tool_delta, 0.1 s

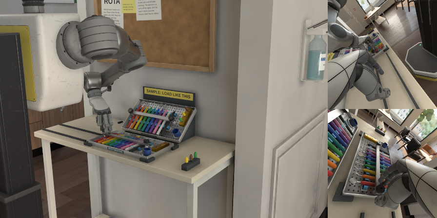R -269 496 1573, -2 100 0, 50 1 -87, 39, tips 14 23 134, 26 78 135, 7 78 136, -11 44 71. L -509 429 1702, 0 100 0, -81 0 59, 26, tips 14 -21 134, 16 -80 136, 7 -47 81, -11 -43 71. Camera 545, 0 25 97, 100 1 0

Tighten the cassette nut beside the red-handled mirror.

R501501499498502444501t500500500i499500500m500500500r500500500 L500500500500500500499t500500500i499500500m500500500r500500500
